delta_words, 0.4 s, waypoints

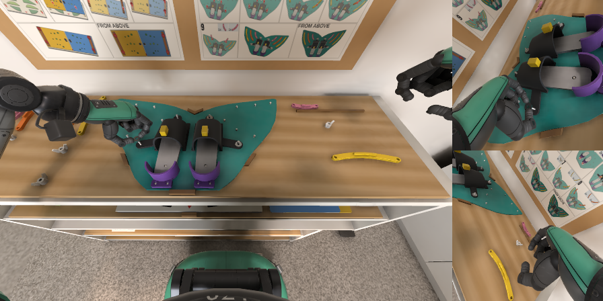R 351 206 240, -1 100 0, -52 0 85, 14, tips 17 26 107, 17 68 108, 7 43 74, -10 40 66, -21 39 59. L -236 346 277, -1 100 0, -71 -1 -71, 5, tips 17 -32 107, 18 -60 109, 6 -44 64, -10 -42 57, -22 -41 52. Base. Head 0 43. Camera 386, 0 82 57, 100 0 0

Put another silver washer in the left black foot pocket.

R left 1 cw 1 open 1t500499500i500501500m500500500r500500500l500500500 L down 10 tipaway 0 close 5t500495498i501505497m500500500r500500500l500500500 B500500500 E500499
